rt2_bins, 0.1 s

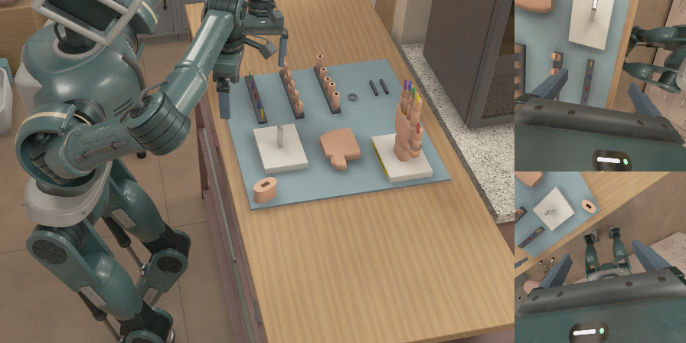R 351 -30 1218, 0 0 -100, 0 -100 0, 110. L 364 303 1057, -2 -37 -93, -94 -31 14, 110. Base. Camera 574 -1240 2215, -10 70 -70, 99 13 0

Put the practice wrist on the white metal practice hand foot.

0 128 128 128 128 128 128 0 129 120 130 130 123 108 0 128 128 128
